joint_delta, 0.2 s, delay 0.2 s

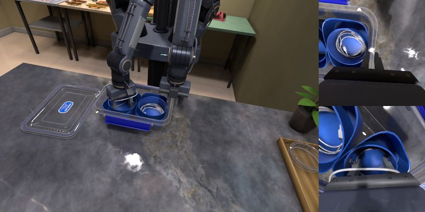R joints -47 82 -45 99 61 32 106, 439 -65 20, 0 0 -100, 73 -68 0, 63. L joints -27 58 -30 108 14 22 -3, 436 146 80, 0 -1 -100, -1 100 -1, 14. Torso joints 579. Base. Camera 982 162 560, -74 -9 -67, -19 98 8

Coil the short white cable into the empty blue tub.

R451534433509584564937501 L498502498499499501501486 B500500500
